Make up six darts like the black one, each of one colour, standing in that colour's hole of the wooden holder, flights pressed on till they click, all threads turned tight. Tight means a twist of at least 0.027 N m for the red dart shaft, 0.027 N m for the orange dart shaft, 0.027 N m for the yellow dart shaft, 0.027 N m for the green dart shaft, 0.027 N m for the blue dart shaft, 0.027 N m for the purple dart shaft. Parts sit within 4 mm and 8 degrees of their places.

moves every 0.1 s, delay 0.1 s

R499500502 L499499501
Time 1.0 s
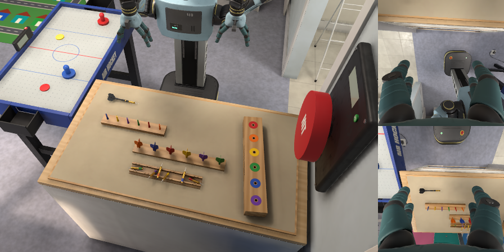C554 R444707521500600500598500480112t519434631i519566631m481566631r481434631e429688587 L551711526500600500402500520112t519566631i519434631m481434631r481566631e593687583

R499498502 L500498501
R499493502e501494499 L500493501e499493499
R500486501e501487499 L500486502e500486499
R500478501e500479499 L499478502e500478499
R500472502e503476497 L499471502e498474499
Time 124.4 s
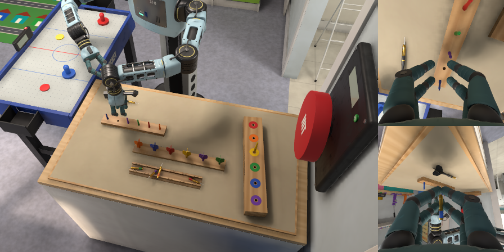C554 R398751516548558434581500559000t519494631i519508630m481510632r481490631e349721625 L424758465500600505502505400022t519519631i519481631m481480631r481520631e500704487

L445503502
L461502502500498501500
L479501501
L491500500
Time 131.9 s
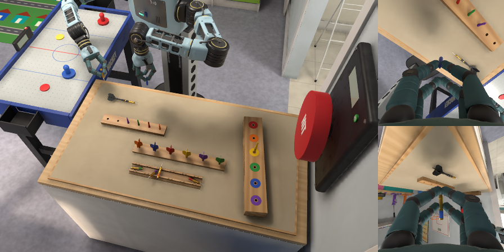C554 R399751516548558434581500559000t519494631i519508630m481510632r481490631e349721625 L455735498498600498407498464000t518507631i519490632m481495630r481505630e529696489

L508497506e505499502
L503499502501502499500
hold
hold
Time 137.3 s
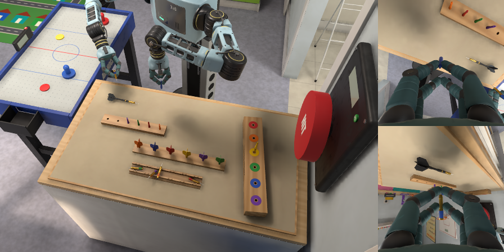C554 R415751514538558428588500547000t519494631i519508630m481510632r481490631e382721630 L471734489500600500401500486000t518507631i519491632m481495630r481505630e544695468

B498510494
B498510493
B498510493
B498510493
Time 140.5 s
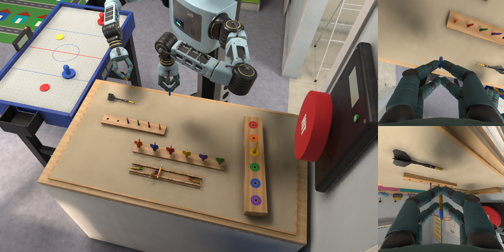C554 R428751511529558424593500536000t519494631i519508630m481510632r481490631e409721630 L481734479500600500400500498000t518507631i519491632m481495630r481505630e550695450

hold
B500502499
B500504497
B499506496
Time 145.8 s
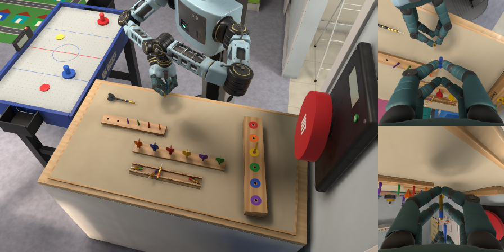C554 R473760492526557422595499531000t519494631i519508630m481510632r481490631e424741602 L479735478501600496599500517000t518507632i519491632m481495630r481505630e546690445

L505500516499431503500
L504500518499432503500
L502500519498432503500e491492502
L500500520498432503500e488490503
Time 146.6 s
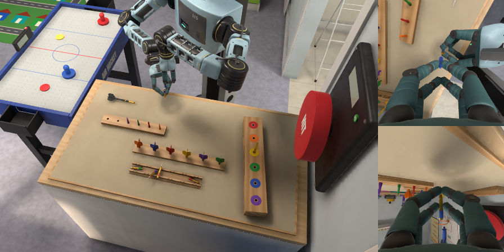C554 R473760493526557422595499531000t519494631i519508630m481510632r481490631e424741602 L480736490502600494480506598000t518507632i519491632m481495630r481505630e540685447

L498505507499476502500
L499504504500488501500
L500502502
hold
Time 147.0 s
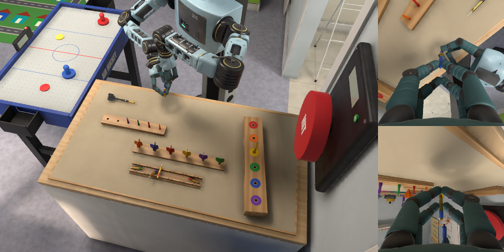C554 R473760493526557422595499531000t519494631i519508630m481510632r481490631e424741602 L479738492502600494446506584000t518507632i519491632m481495630r481505630e537684447

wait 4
L500500501
hold
hold
L499500501500499500500
L499500500
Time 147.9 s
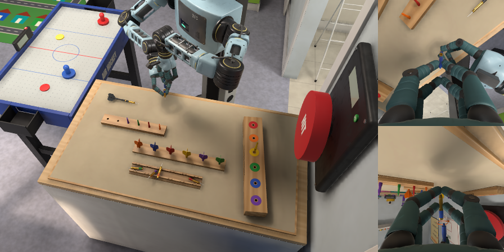C554 R473760493526557422595499531000t519494631i519507630m481510632r481490631e424741602 L479738492502600494445506583000t518507632i519491632m481495630r481505630e537684447

L498501500501498500500
L497502499501497500500
L497503499501497500500
L498502499501497500500
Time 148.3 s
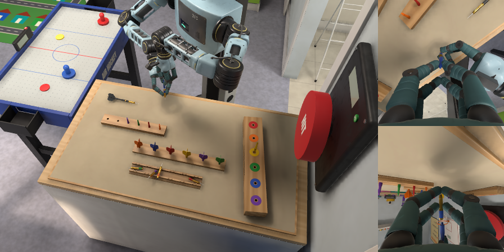C554 R473760493526557422595499531000t519494631i519507630m481510632r481490631e424741602 L478738492502600495443505582000t518507632i519491632m481495630r481505630e537685447

hold
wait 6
L501500501
L502500501499500501500
L502501501
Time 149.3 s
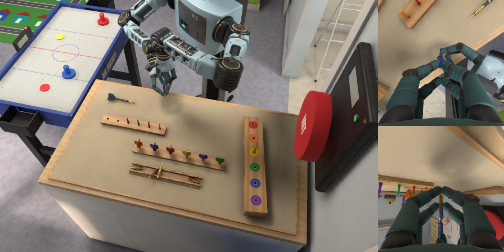C554 R473760493526557422595499531000t519494631i519507630m481510632r481490631e424741602 L478739492502600496441504581000t518507632i519491632m481495630r481505630e537685447

L502502501499501501500
Ri500497498 L501502500
L501503500
Ri500497499
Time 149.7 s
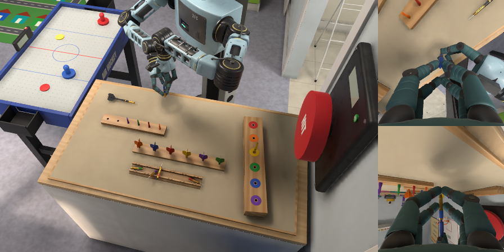C554 R473760493526557422595499531000t519494631i519507630m481510632r481490631e424741602 L478740492501600495442505581000t518507632i519491632m481495630r481505630e537686447

Ri500497499 L501502501500504500500
L502501498500523499500
L504500494500546499500i500526485
L504500491500562499500e512504497
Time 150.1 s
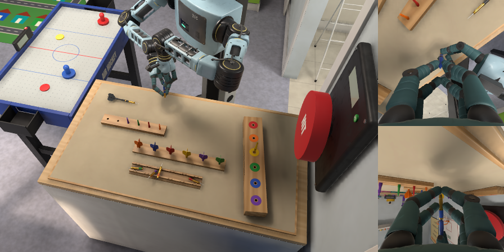C554 R473760493526557422595499531000t519494631i519508630m481510632r481490631e424741602 L478740491501600495448505585000t518507632i519491632m481495630r481505630e538686447

L503500490500569499500
L501500490500571498500
L498500490500572498500
L496499490499572498500
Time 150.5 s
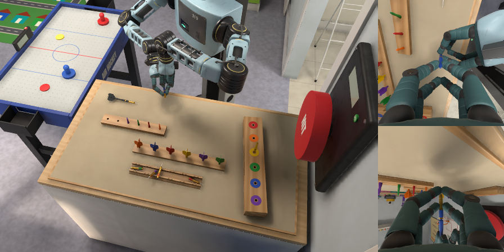C554 R473760493526557422595499531000t519494631i519508630m481510632r481490631e424741602 L479740488499600495522505597000t518507632i519491632m481495630r481505630e541688446

L494499491499571499500e501504500
Ri500496499 L492500493499571499500e499503500
L490500496500571499500e497502500
L490500498500572498500
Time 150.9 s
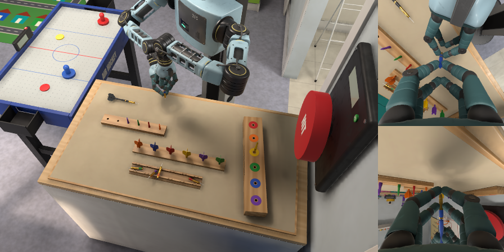C554 R473760492526557422595499531000t519494631i519508630m481510632r481490631e424741602 L477740485497600497587504549000t518507632i519491632m481495630r481505630e543690445

L489500500500572498500
L489500503499572499500
L490500505499571499500e487504502
L491500507500571499500e488501502
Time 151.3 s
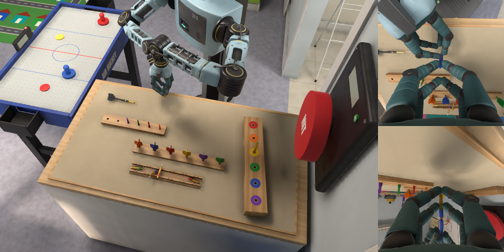C554 R473760492526557422595499531000t519494631i519507631m481510632r481490631e424741602 L473740484497600499594502466000t518507632i519491632m481495630r481505630e540692445

L492500509500571499500
L494500510500571499500
L496500512499572499500
L499500512499572499500e488502503
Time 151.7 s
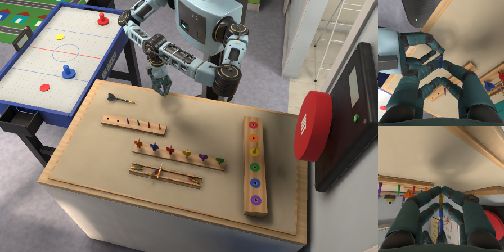C554 R473760493526557422595499531000t519494631i519507631m481510632r481490631e424741602 L470740487499600501538501407000t518507632i519491632m481495630r481505630e536692446

L501500513499572499500e491501502
L504500512500571498500e492502502
L506500511500571498500e493503502
L508500510500571498500e496502501
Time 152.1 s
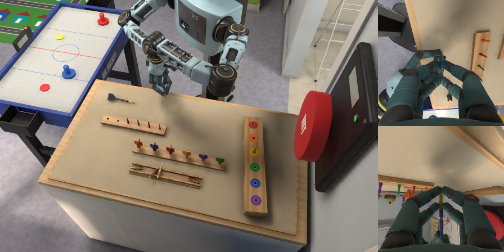C554 R473760493526557422595499531000t519494631i519507631m481510632r481490631e424741602 L470740490501600500455501410000t518507632i519491632m481495630r481505630e532693447

L509500508500571499500
L511500506500571499500
L512500504500571499500
L512500501500571498500
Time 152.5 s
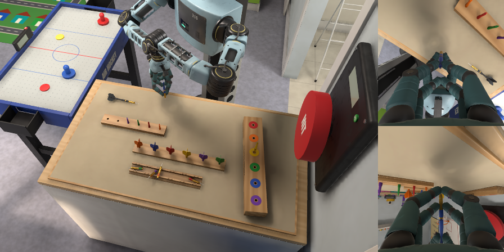C554 R473760493526557422595499531000t519494631i519507631m481510632r481490631e424741602 L473741493502600498404502474000t519507632i519491632m481495630r481505630e531694447

L511500499500568498500e507502498
Ri500497498 L508500499500548499500
L505500500500526500500
hold
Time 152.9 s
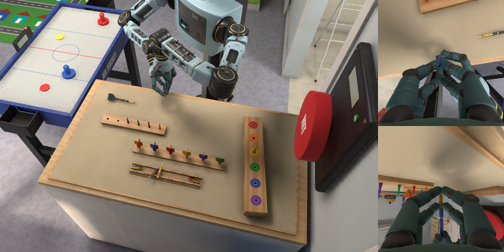C554 R473760493526557422595499531000t519494631i519507631m481510632r481490631e424741602 L476741493502600497413504548000t519507632i519491632m481495630r481505630e533695447

hold
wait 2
Rt500501499i500498499m500495497r500505498
Rt500496500i500502500m500499499r500501499
Rt500490501i500507501m500504500r500496500
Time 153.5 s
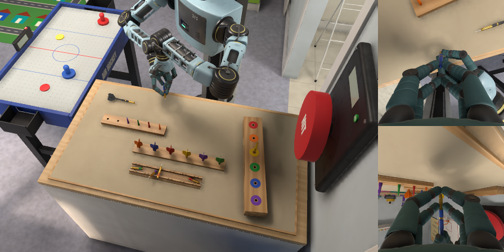C554 R473760493526557422595499531000t519494630i519508630m481510631r481490631e424741602 L477741493502600496417503555000t519507632i519491632m481495630r481505630e534695446

Rt500490501i500509501m500506500r500494500
Ri500507501m500506500r500494500 L500499501
Rm500503500r500497500
Ri500501500
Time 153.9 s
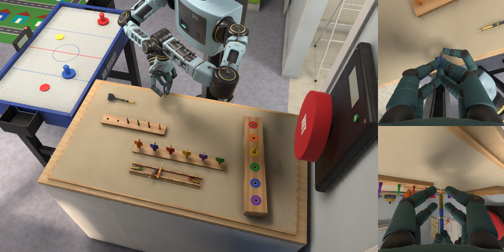C554 R473760493526557422595499531015t519484631i519516631m481516631r481484631e424741602 L477741493502600496417503555000t518507632i519491632m481495630r481505630e534695446

hold
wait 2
R499497504 L502498497
R497493511 L505496490
R495490515501501500500 L506495486500497500500
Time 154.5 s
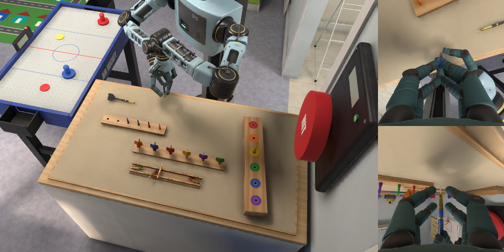C554 R473759493526557422595499531016t519484631i519516631m481516631r481484631e424741602 L477740493502600496417503555000t518507632i519491632m481495630r481505630e534695446

R494491515503501501500 L506496487499493500500
R489492515508502504500 L506497488499482500500
R482492518514503507500e487478495 L507497487499467501500
R475491522521504511500 L509498484499453502500
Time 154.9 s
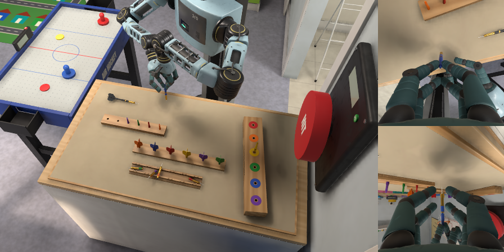C554 R471757498524560424595499530016t519484631i519516631m481516631r481484631e422739606 L479739488502600496412503548000t518507632i519491632m481495630r481505630e538695445

R469491526527506514500 L510498481499442502500
R465491528532507516500 L510499479499437502500
R462491529534507516500 L510498477499434502500e523498498
R463491528533507516500 L510499475499433502500e523498499
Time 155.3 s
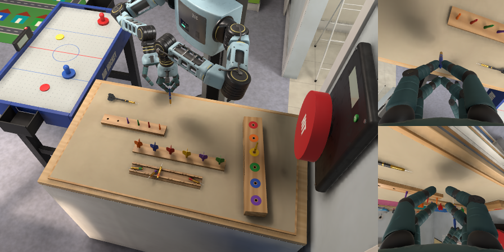C554 R461754506510581443597505524016t519484631i519516631m481516631r481484631e417729601 L481739482502600497401501488000t518507632i519491632m481495630r481505630e545695444

R465492526531506516500 L512498472499433502500e525497500
R471493522527506514500e496472474 L513498471499433502500
R478494517521504511500e495470482 L515498469499433502500
R486496512514503507500e496476489 L517499468499433502500
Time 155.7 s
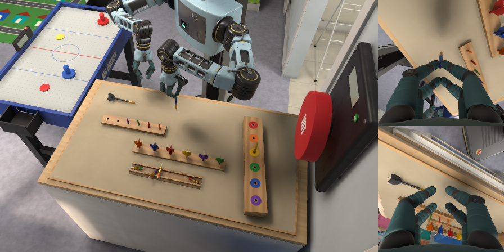C554 R448752516491597475597514521016t519484631i519516631m481516631r481484631e414719592 L485738472502600498439499421000t518507632i519491632m481495630r481505630e554694444

L519498468499434502500
L522498468499434501500
R499499502 L524498468499434501500
L526498468499433501500
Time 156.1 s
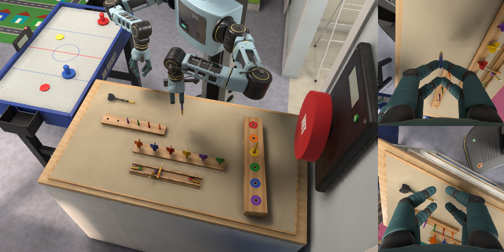C554 R444751519485598488596517520016t519484631i519516631m481516631r481484631e413713589 L491738461501600498514498401000t518507632i519491632m481495630r481505630e564695445

L528498468499433501500
L530498470499433501500
L532498471499433501500
L533498473500433501500t500484492i500525486
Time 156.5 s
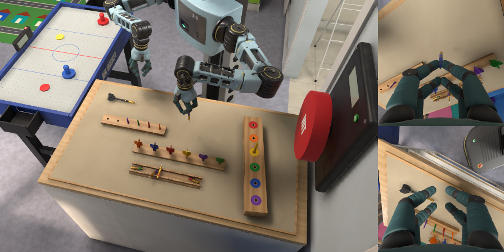C554 R444751519485598488596517520016t519484631i519516631m481516631r481484631e413713589 L500738449501600498580498440000t518507632i519491632m481495630r481505630e575696448

L533499475500433501500
L534499477500434501500
L534498478499434501500
L534498479499433500500
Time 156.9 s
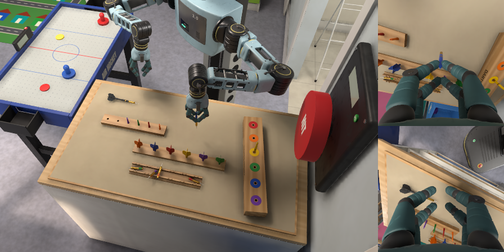C554 R444751519485598488596517520016t519484631i519516631m481516631r481484631e413713589 L511737440500600499599500516000t518507632i519491632m481495630r481505630e585697453

L533498481500433500500
L531498482500433500500
R500500501 L530498483500434501500e516504512
L529498483500433500500e514504511
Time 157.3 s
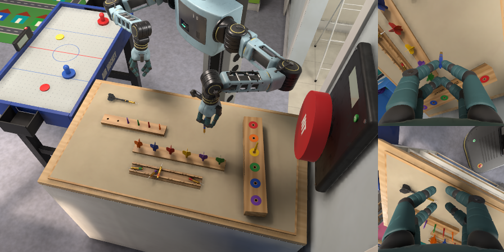C554 R444751519485598488596517520016t519484631i519516631m481516631r481484631e413713589 L523737432500600500558500581000t518507632i519491632m481495630r481505630e593697458

L528498483500433500500e512504509
L526498482500433500500e510501508
L525498481500434500500e508501507
L524498479500434500500e506501504
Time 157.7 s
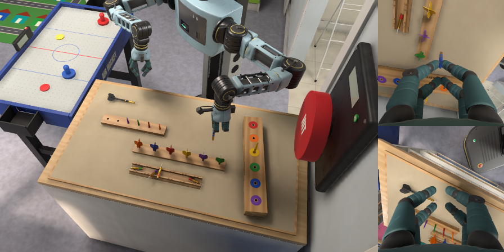C554 R444751519485598488596517520016t519484631i519516631m481516631r481484631e413714589 L532737425500600500483500598000t518507632i519491632m481495630r481505630e598698462

L523498477500433500500e503501502
L522498474500433499500e501500500
L522498472500433499500e497499497
L519498476500445499500e497500497
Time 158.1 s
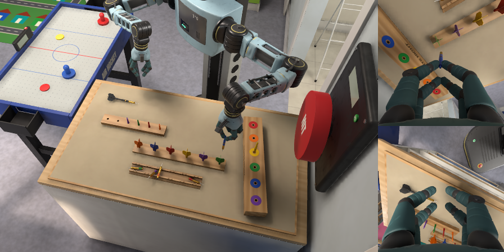C554 R444751519485598488596517520016t519484631i519516631m481516631r481484631e413713589 L540736417499600501418499557000t518507632i519491632m481495630r481505630e599699463

L512498485499466499500
hold
hold
hold
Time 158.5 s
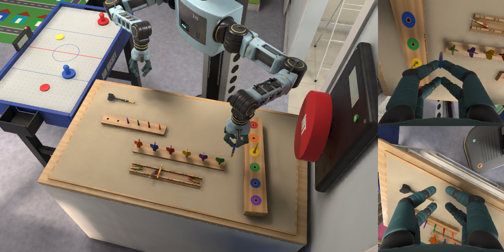C554 R444751519485598488596517520016t519484631i519516631m481516631r481484631e413713589 L545736410500600501401500511000t518507632i519491632m481495630r481505630e598699462

hold
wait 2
L499499502
hold
hold
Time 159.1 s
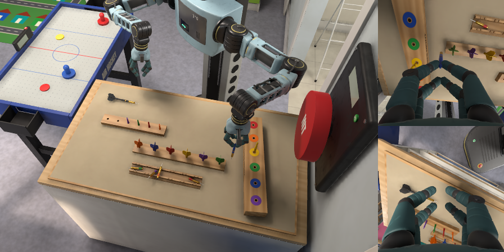C554 R444751519485598488596517520016t519484631i519516631m481516631r481484631e413713589 L545736410500600500401500511000t518507632i519491632m481495630r481505630e598699462

hold
hold
L509498487500478501500
L519498472501456500500
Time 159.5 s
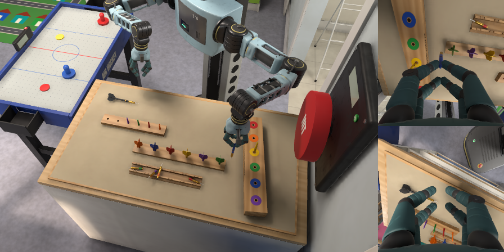C554 R444751519485598488596517520016t519484631i519516631m481516631r481484631e413713589 L545736410500600500400500510000t518507632i519491632m481495630r481505630e598699462

L529497457501441500500
L533498451501439499500
L534499451500445499500
L532501456499454499500
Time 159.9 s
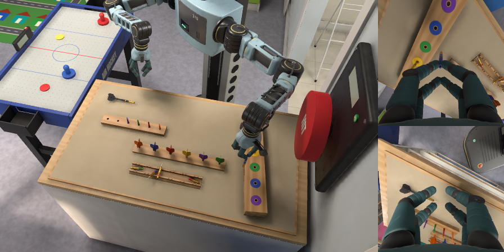C554 R444751519485598488596517520016t519484631i519516631m481516631r481484631e413713589 L554736396499600503415500448000t518507632i519491632m481495630r481505630e595698459

L525503468499469499500
L516504480499481499500
L508502491499491499500
hold
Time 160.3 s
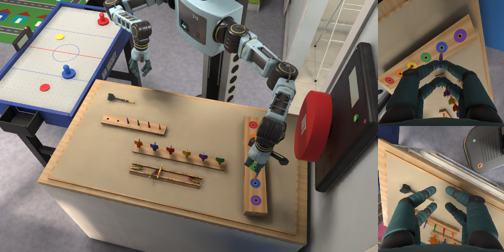C554 R444751519485598488596517520016t519484631i519516631m481516631r481484631e413713589 L562737385499600503439501421000t518507632i519491632m481495630r481505630e588697455

hold
hold
L501501501
L501503500499500499500
L502506499
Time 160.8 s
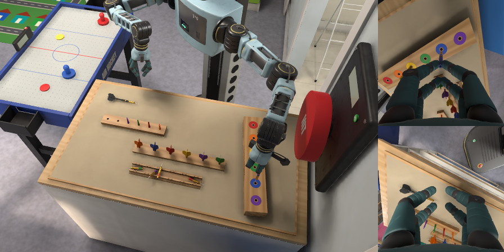C554 R444751519485598488596517520016t519484631i519516631m481516631r481484631e413713589 L562737384499600502440501420000t518507632i519491632m481495630r481505630e588697454

L502509498500500499500
L502512499
L501514500
L500512501
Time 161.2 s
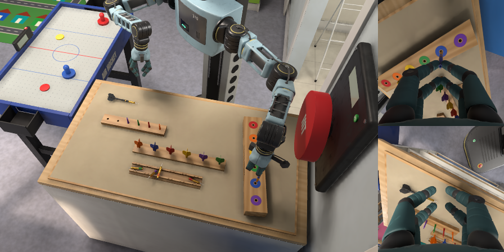C554 R444751519485598488596517520016t519484631i519516631m481516631r481484631e413713589 L563741383500600502440502420000t518507632i519491632m481495630r481505630e587698454

L500509501
hold
hold
hold
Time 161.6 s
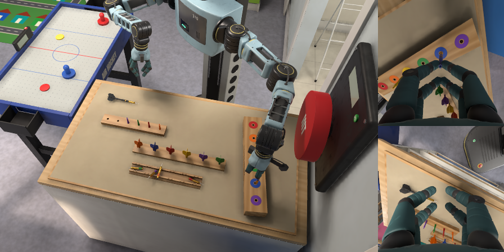C554 R444751519485598488596517520016t519484631i519516631m481516631r481484631e413713589 L563744383500600502440502420000t518507632i519491632m481495630r481505630e587698454

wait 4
L499499503500500499500
hold
L498500504
L498500504499500499500
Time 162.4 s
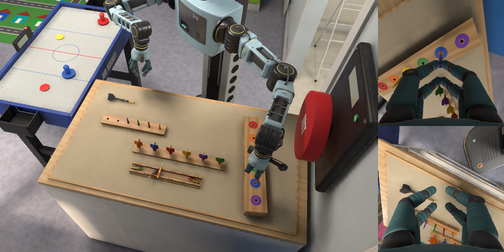C554 R444751519485598488596517520016t519484631i519516631m481516631r481484631e413713589 L562744383501600502440502420000t518507632i519491632m481495630r481505630e588698454

hold
hold
L500498502
hold
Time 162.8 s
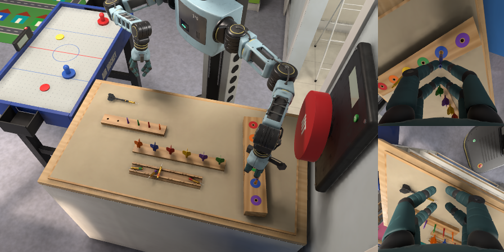C554 R444751519485598488596517520016t519484631i519516631m481516631r481484631e413713589 L562745384502600501440502420000t518507632i519491632m481495630r481505630e588698455

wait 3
L500500502
hold
L500502502
L500503502
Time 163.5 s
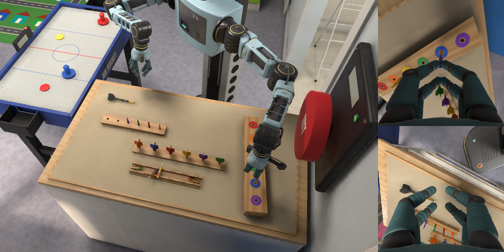C554 R444751519485598488596517520016t519484631i519516631m481516631r481484631e413713589 L562745384502600501440502420000t518507632i519491632m481495630r481505630e588698455

L500507502
L500510501
L500512501
L500512502
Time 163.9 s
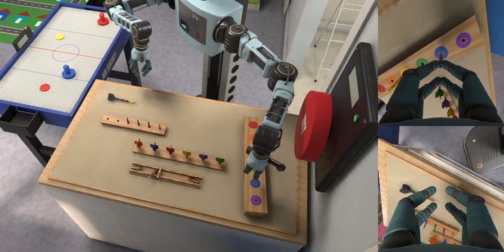C554 R444751519485598488596517520016t519484631i519516631m481516631r481484631e413713589 L562748384502600501440502420000t518507632i519491632m481495630r481505630e589698455

L500510502500500500500
L500506502
L500503501
hold
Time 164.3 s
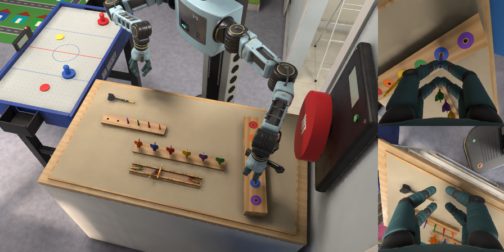C554 R444751519485598488596517520016t519484631i519516631m481516631r481484631e413713589 L562751384502600501440502420000t519507631i519491632m481495630r481505630e589699455

hold
L501501502500511500500
L503501504500525500500
L506501506500545500500
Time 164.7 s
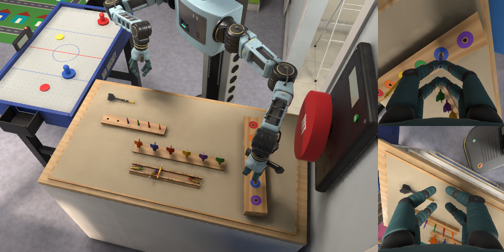C554 R444751519485598488596517520016t519484631i519516631m481516631r481484631e413713589 L562751384502600501435502424000t519507631i519491632m481495630r481505630e589699455

L509501507501560500500
L511501507501570500500
L512501505501573501500
L512501502501575501500
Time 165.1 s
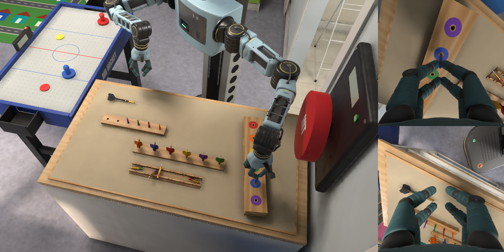C554 R444751519485598488596517520016t519484631i519516631m481516631r481484631e413713589 L565751386503600500402503482000t518507631i519491632m481495630r481505630e592698457

L512501499501575501500
L512502496500575500500
L511502495500575500500
L509502493500575500500
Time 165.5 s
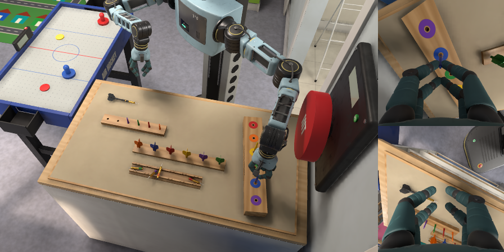C554 R444751519485598488596517520016t519484631i519516631m481516631r481484631e413713589 L568751385501600498423502564000t518507631i519491632m481495630r481505630e594698458

L507502491500575500500
L504502489500575500500
L502501489500575500500
L498502489500575499500
